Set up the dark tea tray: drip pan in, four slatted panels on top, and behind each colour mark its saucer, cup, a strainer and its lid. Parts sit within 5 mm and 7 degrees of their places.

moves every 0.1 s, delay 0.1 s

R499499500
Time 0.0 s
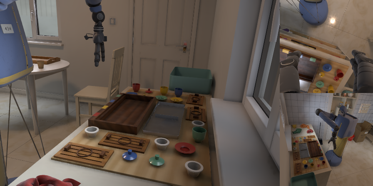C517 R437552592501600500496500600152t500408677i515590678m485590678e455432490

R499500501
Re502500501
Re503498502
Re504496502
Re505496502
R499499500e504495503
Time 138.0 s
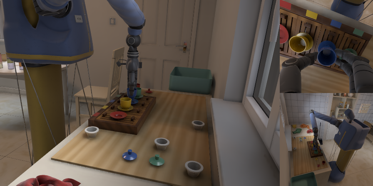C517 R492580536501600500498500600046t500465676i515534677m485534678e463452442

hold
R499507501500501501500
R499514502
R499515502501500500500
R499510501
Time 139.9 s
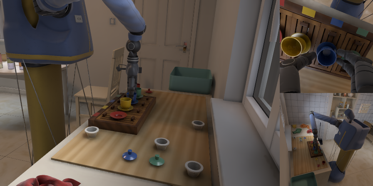C517 R492587536501600501499499600065t500455676i515543678m485543678e464457442

R499497501
R499487501
R500477504
R500472515
R500474528499500500500e519482519
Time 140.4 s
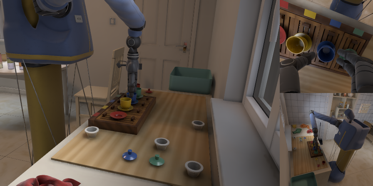C517 R492581537501600501499499600067t500455676i515544678m485544678e463454442

R502483542e533486530
R503492550e540494539
R503498553e541500542
R502501552e538503542
R501502552e536505544
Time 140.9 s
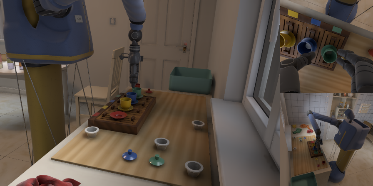C517 R494575563501600500499500600067t500455676i515544678m485544678e486448465

R501503552e533506544
R502503552e531506547
R502503552e528507546
R502503553e526508547
R501505552e523509546
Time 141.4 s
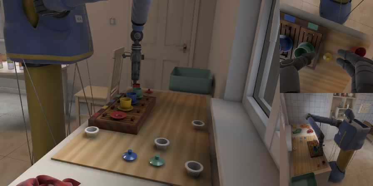C517 R495577588500600500499500600067t500455676i515544678m485544678e501450488

R502504552e521508548
R502506551e518510547
R502507551e516512547
R501511548e514515543
R501514538e510515534
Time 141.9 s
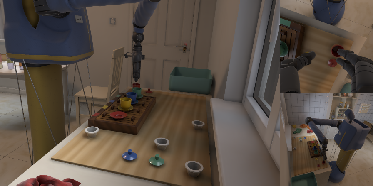C517 R496581616500600500499500600067t500455676i515544678m485544678e512454516

R500516527
R500511513
R500502504
hold
hold
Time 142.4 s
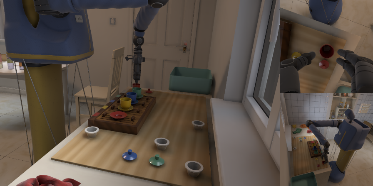C517 R497587625500600500499500600067t500455676i515544678m485544678e516460528

hold
R499511501
R498523501
R498526501
R499520501500499499500
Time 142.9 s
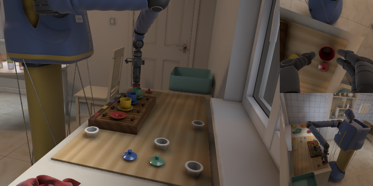C517 R497594625500600500499500600067t500455676i515544678m485544678e516466529

R499511500
hold
R499499501
hold
hold
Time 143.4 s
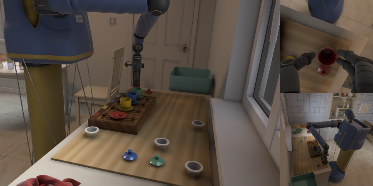C517 R496598625501600500498500600067t500455676i515544678m485544678e516469529

hold
Rt500505500i500495500m500495500
hold
Rt500505500m500495500
Rt500505500i500495500m500495500
Rt500505500m500495500
Rt500505500i500495500m500495500
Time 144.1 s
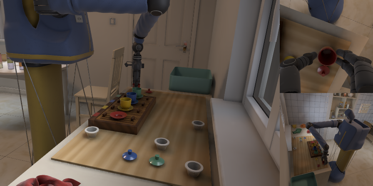C517 R496598625501600500498500600056t500460676i515539678m485538678e516469529

Rt500505500i500495500m500495500
Rt500501500m500499500
Rt500502500i500499500m500498500
Rt500507498i500496499m500495498
Rt500512497i500493498m500491498
Rt500512497i500492498m500491498
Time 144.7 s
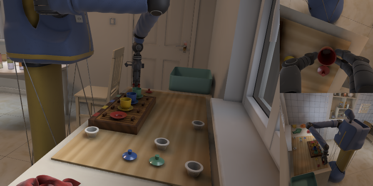C517 R496598625501600500498500600047t500465676i515534678m485534678e516469529

R499494501t500512497i500491498m500490498
R499486501
R499475498
R498464493
R497459484e493469477
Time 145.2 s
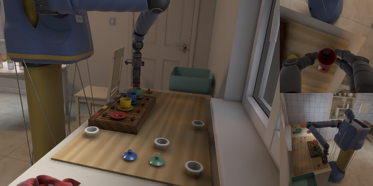C517 R496592625501600501498499600046t500466676i515534678m485534678e516465528

R496459473e489467468
R495465463e486474456
R494473456e483480450
R493483451e479473451
R492490449499501501500e476468454
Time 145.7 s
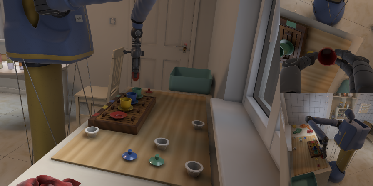C517 R494572606502600501498499600046t500466676i515534678m485534678e507446504

R492493448e473477449
R492496449e472492445
R492498448e470500444
R493498447e466501443
R492498447e462501444
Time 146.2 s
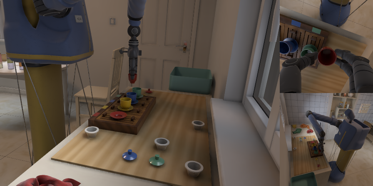C517 R490570577501600501499499600046t500466676i515534678m485534678e491440476

R492498448e459502445
R492498449e456503447
R493498449e452504447
R492498448e448503449
R492497448e446505453
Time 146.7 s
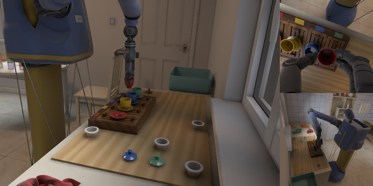C517 R487570551501600501499499600046t500466676i515534678m485534678e472441453

R492498448e444509456
R493497448e440509457
R493498448e439510461
R493498448e439511466
R493499448e439512470
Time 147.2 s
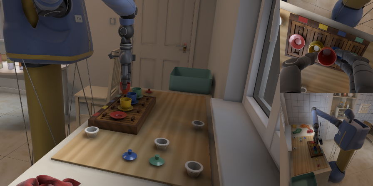C517 R483569518501600501499499600046t500466676i515534678m485534678e435446426

R493501449e441515474
R493506450e442523476
R493512452
R494519462
R497524476
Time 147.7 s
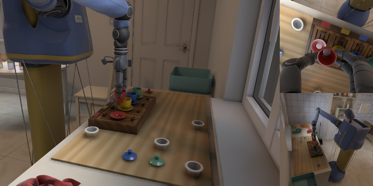C517 R479572493501600501499499600046t500466676i515534678m485534678e411454417

R498521489
R499509497
R499500501
hold
hold
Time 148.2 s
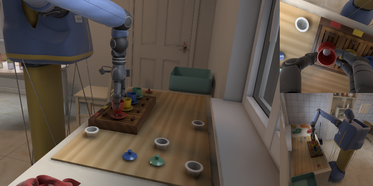C517 R478581486501600500499500600046t500466676i515534678m485534678e406459415

hold
R500506501e495510498
R501513502e499513499
R501513502e501509499
R501508501e500503499
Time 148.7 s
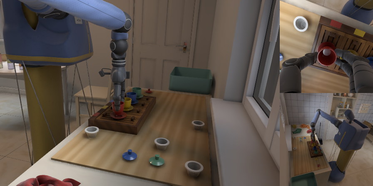C517 R478584486501600500499500600046t500466676i515534678m485534678e406462415

Re498501499
hold
R499498502
hold
hold
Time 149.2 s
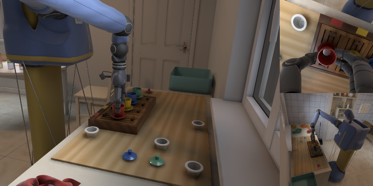C517 R479587486501600500499500600046t500466676i515534678m485534678e408462415

hold
Rt500506499i500495499m500495499
Rt500501500i500499500m500499500
Rt500499500i500502500m500502500
Rt500498500i500503500m500503500
Rt500496500i500504500m500504500
Rt500492500i500508500m500508500
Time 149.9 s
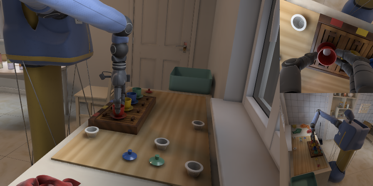C517 R479587486501600500499500600050t500464677i515536678m485536678e408462415

Rt500492500
Rt500494500
hold
hold
R499493501i500501500m500501500
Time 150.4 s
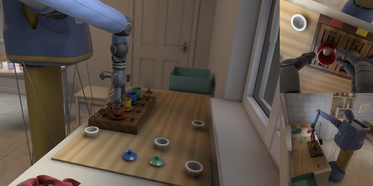C517 R479587486501600500499500600066t500455677i515544678m485544678e408462415

R499482501
R495474497
R488472489
R479479479
R472491470
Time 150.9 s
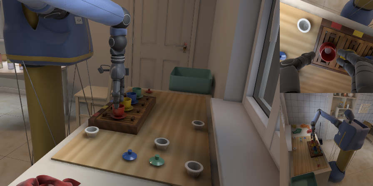C517 R475577482501600500499500600067t500454677i515544678m485544678e395462413

R468503465500500500500
R467509464
R469513466
R472518469
R477522476
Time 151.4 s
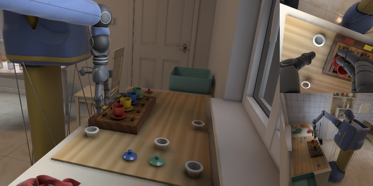C517 R459580463501600501499499600067t500454677i515544678m485544678e365475412

R485525486
R493519493
R497508499
R499500501
hold
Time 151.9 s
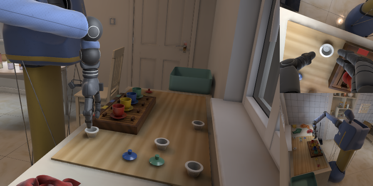C517 R454590457501600500499500600067t500454677i515544678m485544678e359477413

hold
hold
hold
R499506501
R499514501
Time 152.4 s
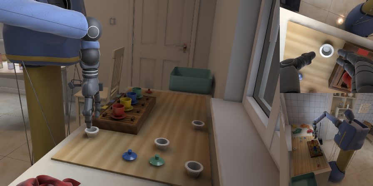C517 R454590457501600500499500600067t500454677i515544678m485544678e359477413

R499519501
R499519501
R499515501
R500510502
R499505502
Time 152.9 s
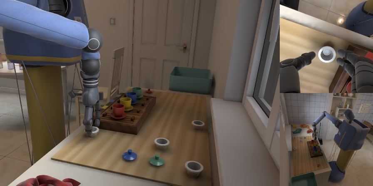C517 R454601457501600500499500600067t500454677i515544678m485544678e363477412

hold
hold
Rt500504500i500496500m500496500
Rt500505500i500495500m500495500
Rt500505500m500495500
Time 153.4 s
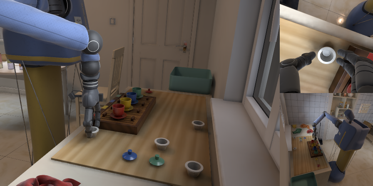C517 R453601457501600500499500600062t500457677i515542678m485541678e363477412

Rt500505500i500495500m500495500
Rt500505500i500495500m500495500
Rt500505500i500495500m500495500
Rt500505500i500495500m500495500
Rt500502500i500499500m500499500
Rt500506498i500497499m500496499
Rt500510497i500494498m500493498
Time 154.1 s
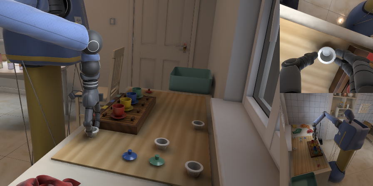C517 R453601457501600500499500600051t500462677i515536678m485536678e363477412

R499497501t500510497i500493498m500492498
R500489501t500510498i500492499m500492498
R501480502
R503468506
R506460510
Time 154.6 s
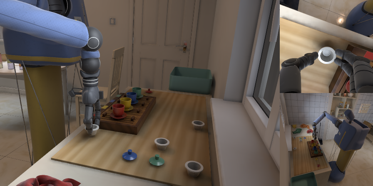C517 R454597457501600500499500600049t500464676i515536678m485536678e362477413

R514457517
R521459526
R528466534
R532473538
R533480539
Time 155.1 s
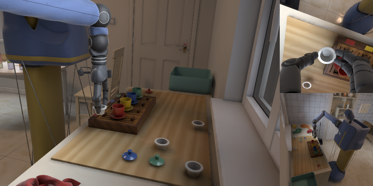C517 R463577468502600500499500600049t500464676i515536678m485535678e373472412

R531485539
R525496532e545487506
R518506523
R509506512
R502501504
